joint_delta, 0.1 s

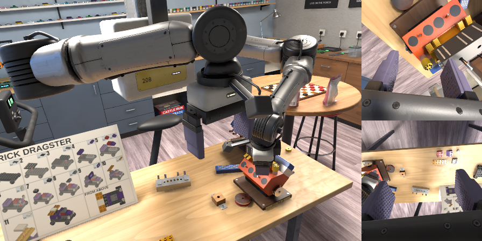R joints 100 28 -89 80 -82 97 -128, 603 -148 432, 0 0 -100, 0 -100 0, 94. L joints 86 23 -110 95 92 -91 -64, 469 125 189, -23 31 -92, -64 67 38, 66. Torso joints 575. Base. Camera 889 -380 645, -79 43 -43, 51 85 -8

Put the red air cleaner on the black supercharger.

L484462471539433507743500
